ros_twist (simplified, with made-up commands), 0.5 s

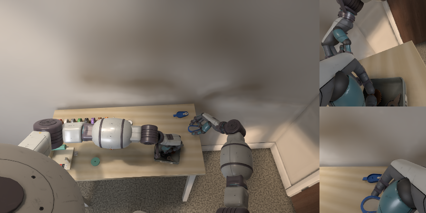R 712 -231 47, -29 66 -70, 92 39 0, 18, tips 24 29 153, 22 87 155, 8 46 85. L 559 -142 24, -1 -1 -100, -61 79 0, 0, tips 24 -46 133, 28 -70 135, 9 -55 79. Base. Camera 45 -230 1171, 56 17 -82, 27 -96 -1

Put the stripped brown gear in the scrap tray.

right_twist: {linear: {x: 0.000, y: 0.000, z: 0.000}, angular: {x: 0.00, y: 0.00, z: 0.00}}
right_gripper: {position: 0.003}
right_thumb: {thumb_x: 0.000, thumb_y: 0.000, thumb_z: 0.000}
right_index: {index_x: 0.000, index_y: 0.000, index_z: 0.000}
right_middle: {middle_x: 0.000, middle_y: 0.000, middle_z: 0.000}
left_twist: {linear: {x: 0.001, y: 0.000, z: -0.025}, angular: {x: 0.01, y: 0.00, z: -0.01}}
left_gripper: {position: 0.000}
left_thumb: {thumb_x: 0.000, thumb_y: 0.000, thumb_z: 0.000}
left_index: {index_x: 0.000, index_y: 0.000, index_z: 0.000}
left_middle: {middle_x: 0.000, middle_y: 0.000, middle_z: 0.000}
cmd_vel: {linear: {x: 0.000, y: 0.000}, angular: {z: 0.000}}
